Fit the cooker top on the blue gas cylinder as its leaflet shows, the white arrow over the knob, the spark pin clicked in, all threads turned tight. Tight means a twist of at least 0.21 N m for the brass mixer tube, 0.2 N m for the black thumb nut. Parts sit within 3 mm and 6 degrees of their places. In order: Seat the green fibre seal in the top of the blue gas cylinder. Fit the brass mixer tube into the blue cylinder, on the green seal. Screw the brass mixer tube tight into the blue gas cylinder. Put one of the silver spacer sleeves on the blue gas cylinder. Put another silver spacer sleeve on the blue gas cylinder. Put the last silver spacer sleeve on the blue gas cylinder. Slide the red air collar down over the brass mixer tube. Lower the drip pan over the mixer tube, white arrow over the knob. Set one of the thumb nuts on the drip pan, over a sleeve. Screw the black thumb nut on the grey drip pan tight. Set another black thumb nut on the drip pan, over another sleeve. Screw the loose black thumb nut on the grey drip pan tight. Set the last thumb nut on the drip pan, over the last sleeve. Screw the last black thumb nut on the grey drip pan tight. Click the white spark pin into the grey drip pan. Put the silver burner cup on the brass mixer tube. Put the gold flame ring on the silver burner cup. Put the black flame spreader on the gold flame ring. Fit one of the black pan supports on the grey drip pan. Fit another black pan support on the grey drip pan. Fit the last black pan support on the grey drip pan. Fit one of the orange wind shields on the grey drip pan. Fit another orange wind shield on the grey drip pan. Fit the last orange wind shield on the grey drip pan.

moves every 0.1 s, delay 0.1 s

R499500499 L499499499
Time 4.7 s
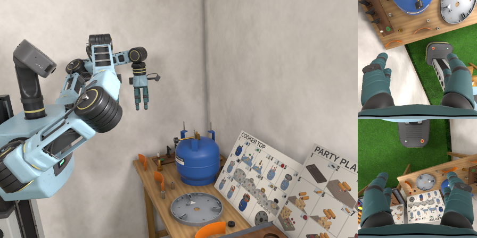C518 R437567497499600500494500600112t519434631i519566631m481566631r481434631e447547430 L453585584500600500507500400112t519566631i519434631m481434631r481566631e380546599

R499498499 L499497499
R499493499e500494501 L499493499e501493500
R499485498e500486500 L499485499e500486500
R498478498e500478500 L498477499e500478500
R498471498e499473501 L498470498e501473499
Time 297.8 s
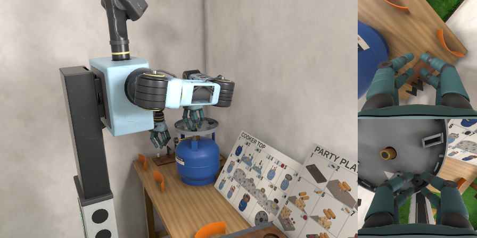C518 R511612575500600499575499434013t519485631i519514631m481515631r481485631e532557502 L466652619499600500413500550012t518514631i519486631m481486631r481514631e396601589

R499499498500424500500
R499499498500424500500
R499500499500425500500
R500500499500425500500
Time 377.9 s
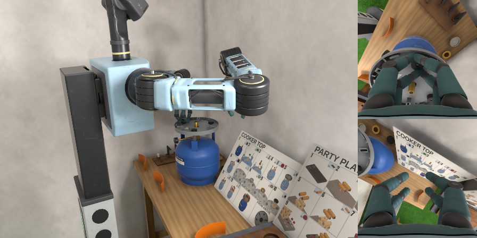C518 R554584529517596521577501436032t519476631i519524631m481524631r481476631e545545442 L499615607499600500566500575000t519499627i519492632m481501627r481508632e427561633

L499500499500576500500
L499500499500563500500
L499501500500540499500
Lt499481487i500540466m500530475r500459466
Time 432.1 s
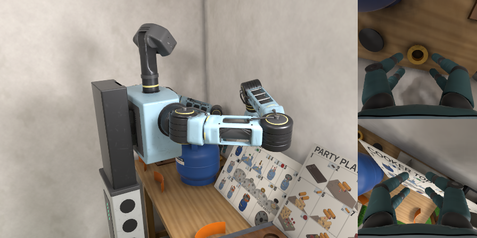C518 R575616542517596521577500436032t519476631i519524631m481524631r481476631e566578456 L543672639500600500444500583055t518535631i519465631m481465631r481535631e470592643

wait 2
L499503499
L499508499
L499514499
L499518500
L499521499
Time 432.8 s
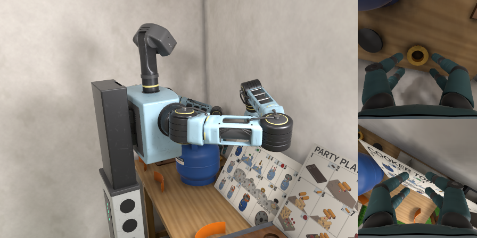C518 R575616542517596521577500436032t519476631i519524631m481524631r481476631e566578456 L543674639500600500444500583055t518535631i519465631m481465631r481535631e471594642

L499521499501500500500
L500519499
L499515500
L500509499
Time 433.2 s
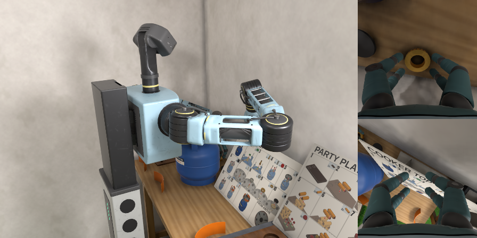C518 R575616542517596521577500436032t519476631i519524631m481524631r481476631e566578456 L543681639500600500444500583055t518535631i519465631m481465631r481535631e473597641

L499505499
L499502499
hold
hold
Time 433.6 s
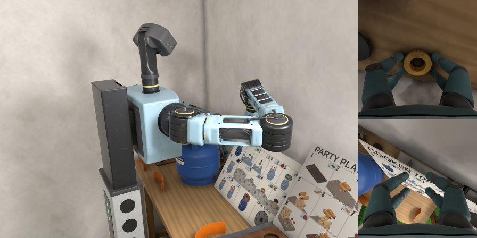C518 R575616542517596521577500436032t519476631i519524631m481524631r481476631e566578456 L543684639500600500444499583055t518535631i519465631m481465631r481535631e473597640

hold
Lt500495500i500505500m500505500r500495500
hold
Lt500495500i500505500m500505500r500495500
Lt500495500i500505500m500505500r500495500
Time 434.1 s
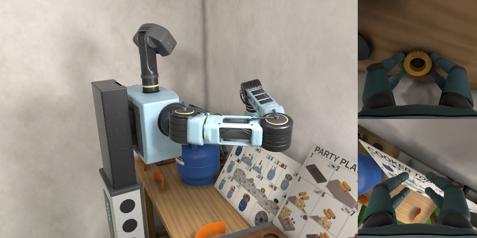C518 R575616542517596521577500436032t519476631i519524631m481524631r481476631e566578456 L543684639500600500444499583047t518531631i519468631m481468631r481532631e473597641

Lt500501500i500505500m500505500r500495500
Lt500501500i500505500m500501500r500494500
Li500502500r500498500
Lt500494499i500506498m500507498r500493498
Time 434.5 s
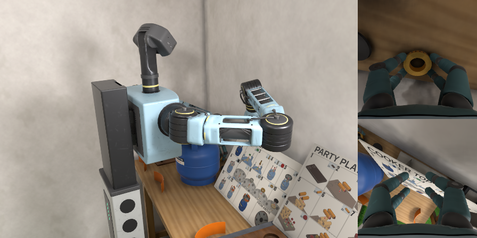C518 R575616542517596521577500436032t519476631i519524631m481524631r481476631e566578456 L543684639500600500444499583043t518531631i519472631m481470632r481528632e473597641

Lt500490499i500512497m500514497r500487497
Lt500487497i500517495m500519495r500482494
L499497500i500517495
L499494500r500483495
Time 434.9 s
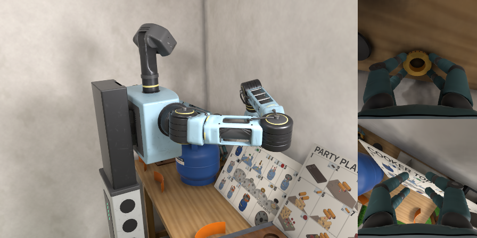C518 R575616542517596521577500436032t519476631i519524631m481524631r481476631e566578456 L543684639500600500444499583039t518528631i519473631m481471631r481526631e473597641

L499485500t500490498i500517495
L499474499
L499460499
L500446499e492476509
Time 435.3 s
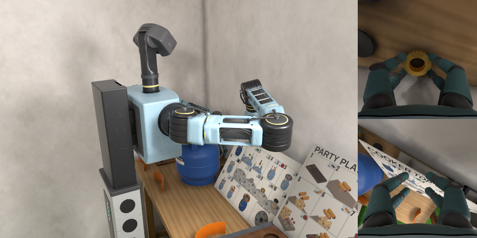C518 R575616542517596521577500436032t519476631i519524631m481524631r481476631e566578456 L543679639500600500444500583039t519528631i519473631m481471631r481526631e472596641

L500433499
L500422500
L499415499
L499412498
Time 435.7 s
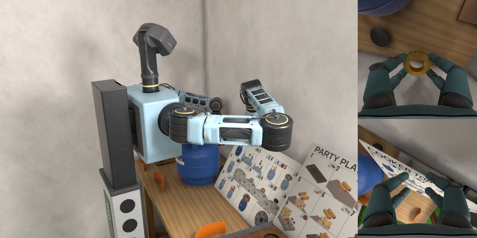C518 R575616542517596521577500436032t519476631i519524631m481524631r481476631e566577456 L543657639500600501444500583039t519528631i519473631m481471631r481526631e468588645

L499411495
L499412489e504471501
L498415480500501501500e508472498
L496420467500503501500e511471496
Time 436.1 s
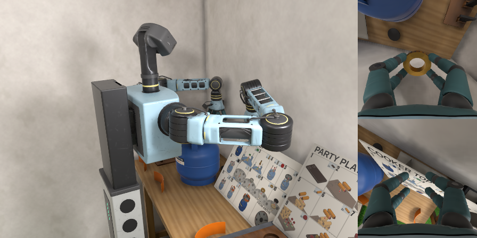C518 R575616542517596521577500436032t519476631i519524631m481524631r481476631e566577456 L543629638500600501444500583039t519528631i519473631m481471631r481526631e467579646

L493431452500506501500
L489445437500512500500
L479457430500518500500
L467465429499522501500
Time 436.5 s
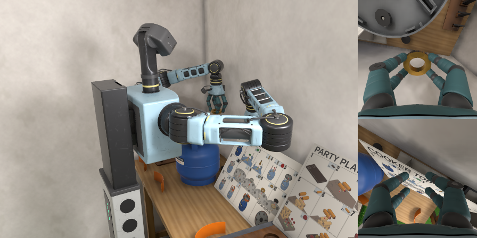C518 R575616542517596521577500436032t519476631i519524631m481524631r481476631e566577456 L541605619501600501454499589039t519528631i519473631m481472631r481526631e471569645

L453469437499524501500e495484500
L441473448499524501500e484482503
L439484460499522501500e478485505
L445498470499517501500
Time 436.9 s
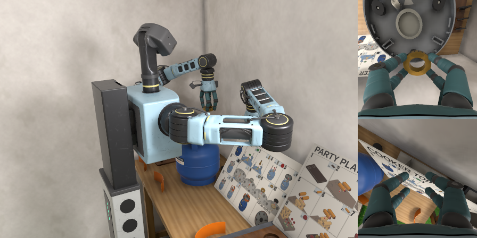C518 R575616542517596521577500436032t519476631i519524631m481524631r481476631e566577456 L525596600501600501478499598039t519528631i519473631m481472631r481526631e467564645

L459510479499512501500
L475517487499508501500
L487516493
hold
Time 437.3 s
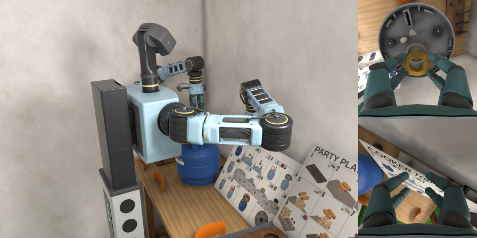C518 R575616542517596521577500436032t519476631i519524631m481524631r481476631e566577456 L515601595501600501490500599039t519528631i519473631m481472631r481526631e462565646

L497504499500501501500
hold
L499500499
hold
hold
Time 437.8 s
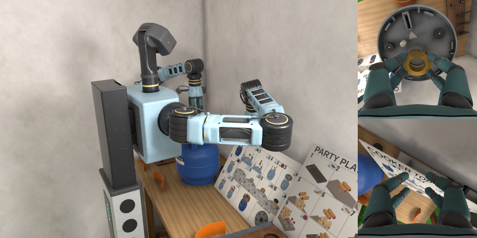C518 R575616542517596521577500436032t519476631i519524631m481524631r481476631e566577456 L514602594500600501491500600039t519528631i519473631m481472631r481526631e462566647

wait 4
L499503499
L499507499
L499510499499500500500
L499510500i501516496r501484496
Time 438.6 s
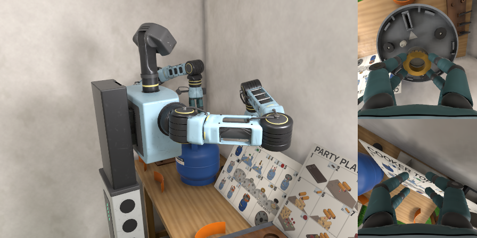C518 R575616542517596521577500436032t519476631i519524631m481524631r481476631e566577456 L514604594500600500491500600039t519528631i519473631m481472631r481526631e462567647

L499509500
L498508500
L499506499i501517495m501517495r501484495
L499504499
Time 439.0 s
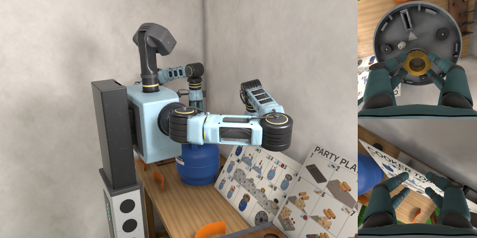C518 R575616542517596521577500436032t519476631i519524631m481524631r481476631e566577456 L514607595500600500491500600039t519528631i519473631m481472631r481526631e461568647

L499502499
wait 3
L499500499t500495499i501509498m501509498r501492498
Lt501500500i500499500m500501500r500500501
Lt500502500i500498500m500498500r500502500
L499499499t500504500i500496500m500496500r500504500
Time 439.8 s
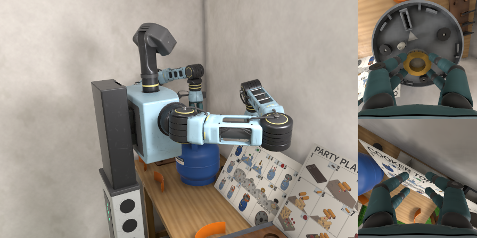C518 R575616542517596521577500436032t519476631i519524631m481524631r481476631e566577456 L514608594500600500491500600041t519529631i519472631m481472631r481528631e461568647

L499493500t499504500i500496500m500496500
L500486500500499501500r500503500
L501477500500493503500i500497500r500503500
L505472500499485506500m500498500
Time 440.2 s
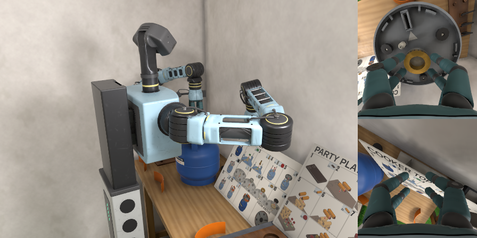C518 R575616542517596521577500436032t519476631i519524631m481524631r481476631e566577456 L514605595500600499490500600049t519533631i519468631m481468631r481531631e461568647

L512471503498475509500r500502500
L521473505497467512500m500499500e522486491
L529482508495460514500e524490490
L535491510492456515500e522495491
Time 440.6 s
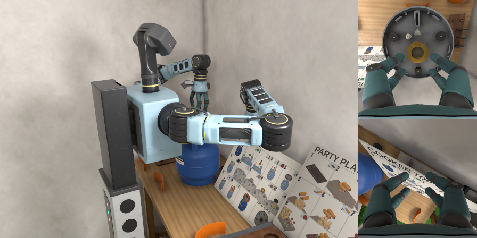C518 R575616542518596521577500436032t519476631i519524631m481524631r481476631e566577456 L519596596490599495462501593050t518533631i519467631m481467631r481533631e467564645

L536500512490453514500e517502494
L535506514488451513500e509508498
L532509518486451511500e499509502
L529511522485451509500
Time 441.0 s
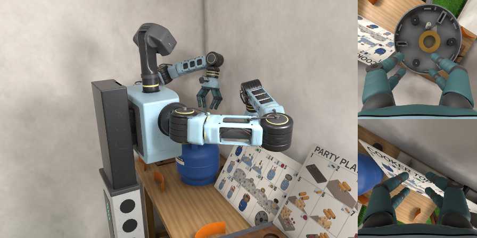C518 R575616542517596521577500436032t519476631i519524631m481524631r481476631e566577456 L532596600482594471416500555050t518533631i519467631m481467631r481533631e473564643

L525511527483451507500
L520512532482450504500
L515513540482450501500
L510517546482452499500
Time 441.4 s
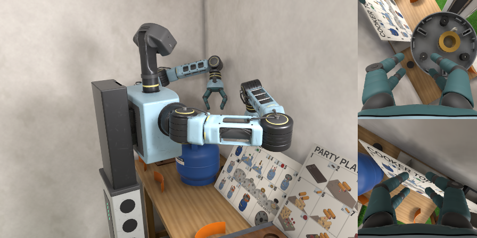C518 R575616542517596521577500436032t519476631i519524631m481524631r481476631e566577456 L539599608496586449400500509050t518533631i519467631m481467631r481533631e468568645

L507531548486462498500
L504548546491474498500
L503565536496486499500e485519502
L502575525e496519500
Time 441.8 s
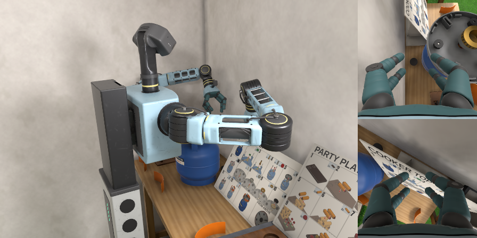C518 R575615542517596521577500436032t519476631i519524631m481524631r481476631e566577456 L542613625522577440406500466050t518533631i519467631m481467631r481533631e454576648

L501581514e505518499
L500583506
L499582502
L499578500
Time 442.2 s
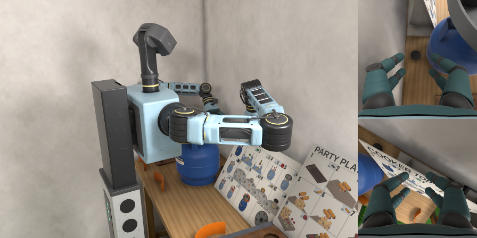C518 R575616542517596521577500436032t519476631i519524631m481524631r481476631e566577456 L542640629523576439407499464050t518533631i519467631m481467631r481533631e456583648

L498569499
L499558498
L499543498
L499530498
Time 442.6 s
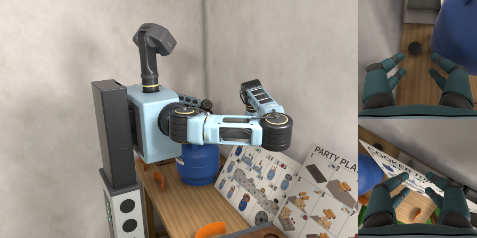C518 R575616542517596521577500436032t519476631i519524631m481524631r481476631e566577456 L542661629522576440406499465050t518533631i519467631m481467631r481533631e460591646

L499517499
hold
hold
hold
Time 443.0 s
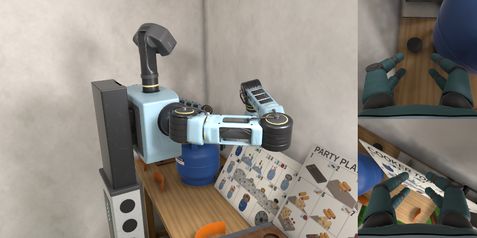C518 R575616542517596521577500436032t519476631i519524631m481524631r481476631e566577456 L542665629523577440406500465050t518533631i519467631m481467631r481533631e461592645

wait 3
L503504492496500498500t500488500i500512500m500512500r500488500
L508509485492500497500
L513514476488500496500t500488500i500512500m500512500r500488500e518515491
L516516472487500495500t500498500i500502500m500502500r500498500e520519488
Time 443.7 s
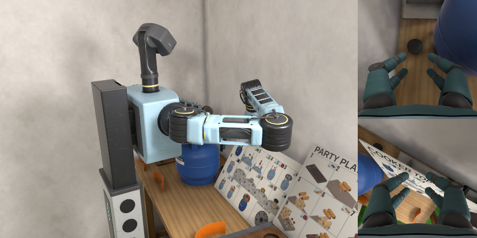C518 R575615542517596521577500436032t519476631i519524631m481524631r481476631e566577456 L543666627524574437406500465035t518525631i519474631m481474631r481526631e462594645

L518515467487500495500t500496499i500507498m500507498r500493498
L519513464488500495500t500496500i500504500m500505500r500495500
L518510462490499496500
L518508462493498497500t500497501i500503501m500503501r500497501
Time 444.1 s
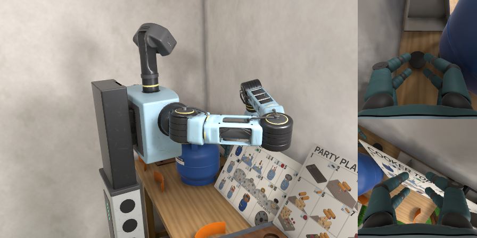C518 R575616542517596521577500436032t519476631i519524631m481524631r481476631e566577456 L550672616528562426406500465021t518518630i519481630m481482630r481518631e470602640

L516507462496498498500t500498500i500505499m500505499r500495499
L514506463t500499500i500502500m500501500r500499500
L510508466499500500500
L507509472500501500500
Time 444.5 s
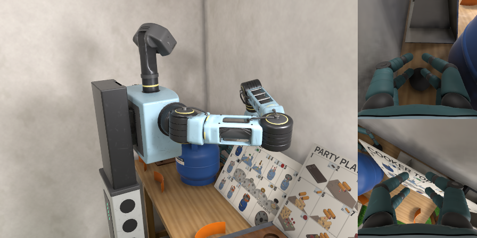C518 R575616542517596521577500436032t519476631i519524631m481524631r481476631e566577456 L556674605530557424407500464015t518516631i519485630m481485631r481515631e472605637

L504512481500502500500e513506490
L502513489500503500500
L500512495
L499510500
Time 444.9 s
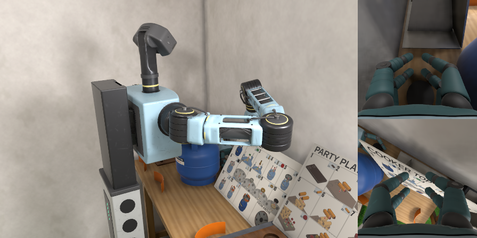C518 R575616542517596521577500436032t519476631i519524631m481524631r481476631e566577456 L558678598528557423406500466016t518516631i519484631m481484631r481516631e477608634

L498506504500499500500
L497503507500498500500
L496500511500497500500
L495499514500497499500
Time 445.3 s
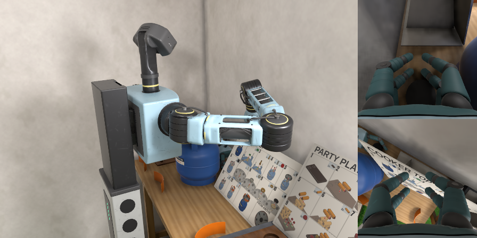C518 R575616542517596521577500436032t519476631i519524631m481524631r481476631e566577456 L558680599528557423406500466016t518516631i519484631m481484631r481516631e477609633

L494499518
L493499520
L491499524501500500500
L489500525501502500500
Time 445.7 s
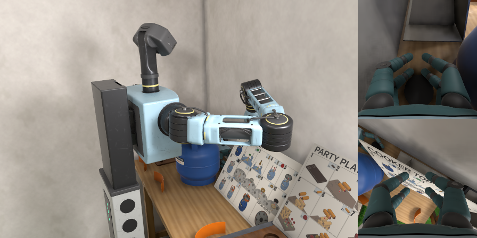C518 R575616542517596521577500436032t519476631i519524631m481524631r481476631e566577456 L556680604531557423407500463016t518516631i519484631m481484631r481516631e475609634

L487500526501502501500
L485500526502501501500
L484499528503500501500
L483499530505500502500
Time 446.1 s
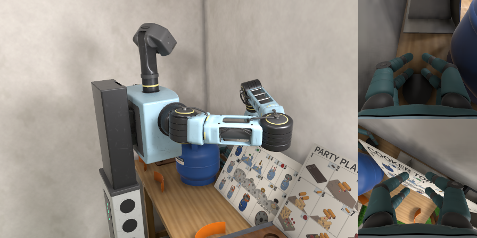C518 R575616542517596521577500436032t519476631i519524631m481524631r481476631e566577456 L551681613529558424406500465016t518516631i519484631m481484631r481516631e473608636

L482499530506500502500
L482499530508500503500
L482500527509500503500
L483499524509500503500
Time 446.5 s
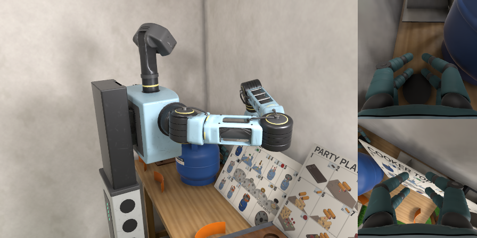C518 R575616542517596521577500436032t519476631i519524631m481524631r481476631e566577456 L545681624528564428407500464016t518516631i519484631m481484631r481516631e469605639

L486499519508500503500
L490499514507500502500m500501500
L494499508505501502500
L497498503504501501500
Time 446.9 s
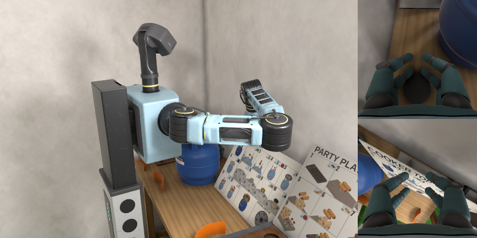C518 R575616542517596521577500436032t519476631i519524631m481524631r481476631e566577456 L541681629526570434407500464016t518516631i519484631m481484631r481516631e466603641

hold
hold
L499499499
hold
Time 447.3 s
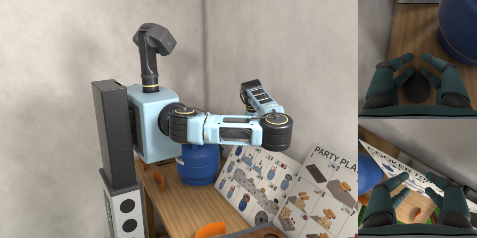C518 R575616542517596521577500436032t519476631i519524631m481524631r481476631e566577456 L541681631524573436406501465016t518516631i519484631m481484631r481516631e465602641

hold
hold
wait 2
L499499499500499500500t500512500i500488500m500488500r500512500
Lt500519500i500481500m500481500r500519500
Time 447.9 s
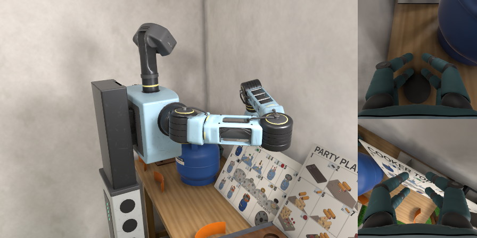C518 R575616542517596521577500436032t519476631i519524631m481524631r481476631e566577456 L540681630524573436406501465016t518516631i519484631m481484631r481516631e465602641

hold
L500498499500500500500i500489500
L500493499
L500486499502501501500
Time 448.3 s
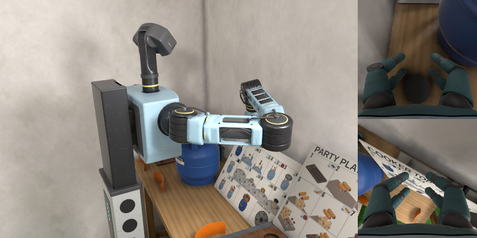C518 R575616542517596521577500436032t519476631i519524631m481524631r481476631e566577456 L540681630525573436407500464051t518534631i519467631m481467631r481533631e465602641

L499480500509501503500m500499500
L498478502518501506500
L496477508530501510500
L494478515538502513500
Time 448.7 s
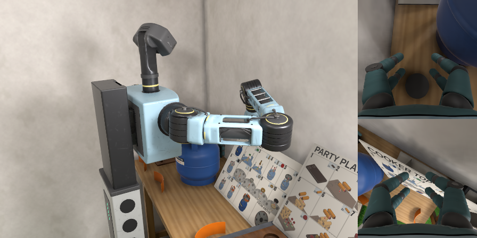C518 R575616542517596521577500436032t519476631i519524631m481524631r481476631e566577456 L540676631522578442406500465053t518535631i519465631m481465631r481535631e463598643

L493483520541502513500e506468506
L493489521538502512500
L495496517531501509500
L497501511523501507500
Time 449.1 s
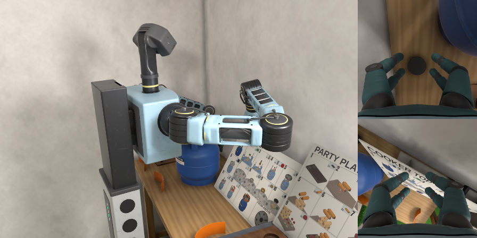C518 R575616542517596521577500436032t519476631i519524631m481524631r481476631e566578456 L538670638506598484405500467053t518535631i519465631m481465631r481535631e464586646

L498503506514501504500
hold
hold
hold
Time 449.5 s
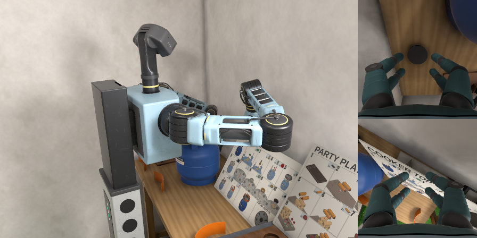C518 R575616542517596521577500436032t519476631i519524631m481524631r481476631e566578456 L537671641500600499405500468053t518535631i519465631m481465631r481535631e466586646

hold
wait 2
L499504499
L499508499
L499514499500499500500
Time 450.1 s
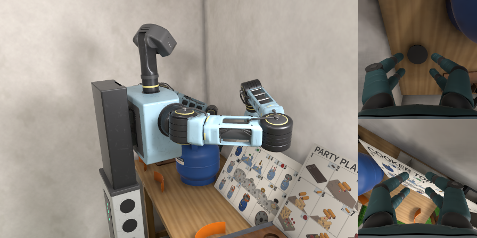C518 R575616542517596521577500436032t519476631i519524631m481524631r481476631e566578456 L537672641500600500405500468053t518535631i519465631m481465631r481535631e466586645

L499518499
L499522500501499500500
L499523500
L499520500
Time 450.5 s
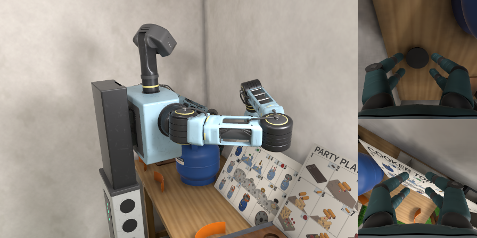C518 R575616542517596521577500436032t519476631i519524631m481524631r481476631e566578456 L537679641500600500406500467053t518535631i519465631m481465631r481535631e468589644

L499516499
L499511499
L499507499
hold
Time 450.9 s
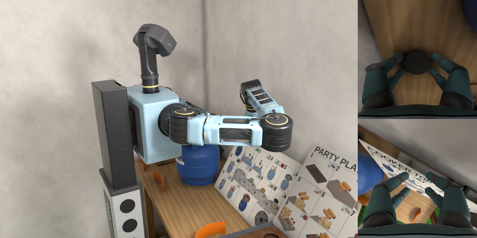C518 R575616542517596521577500436032t519476631i519524631m481524631r481476631e566578456 L537684641500600500405500467053t518535631i519465631m481465631r481535631e470591644

hold
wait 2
Lt500495500i500505500m500505500r500495500
hold
Lt500495500i500505500m500505500r500495500
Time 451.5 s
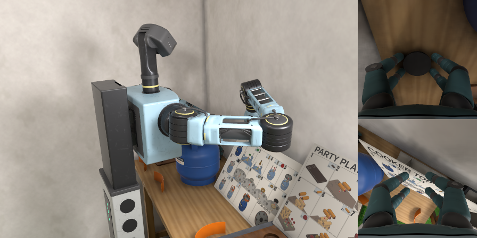C518 R575616542517596521577500436032t519476631i519524631m481524631r481476631e566578456 L537684641500600500405500467050t518533631i519467631m481467631r481533631e470592644

Lt500495500i500505500m500505500r500495500
Lt500501500i500501500m500501500r500495500
Lt500498499i500503499m500503499r500497499
Lt500494499i500510498m500510498r500491498
